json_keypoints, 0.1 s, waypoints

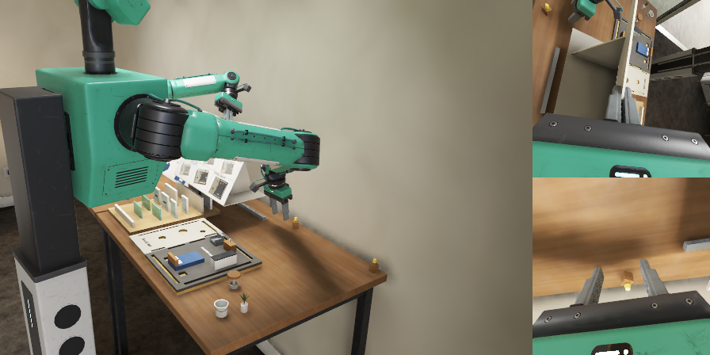R 683 -35 80, 19 -3 -98, 10 99 -1, 55. L 662 260 369, -47 -52 -71, -86 11 50, 3. Base. Camera -410 -1091 757, 65 68 -33, 73 -68 3
{"right": {"points": [660.0, -31.5, 198.1, 678.9, -72.4, 80.6, 686.4, 2.7, 79.9]}, "left": {"points": [718.7, 322.1, 454.3, 652.0, 260.8, 374.8, 671.5, 258.3, 363.5]}, "base": [0.0, 0.0, 0.000]}

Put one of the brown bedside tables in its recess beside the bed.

{"right": {"points": [724.0, -41.7, 194.1, 751.7, -82.7, 78.5, 758.8, -7.6, 78.2]}, "left": {"points": [719.4, 320.5, 455.4, 653.0, 260.1, 375.1, 670.2, 257.7, 365.2]}, "base": [0.6, -0.3, 0.000]}
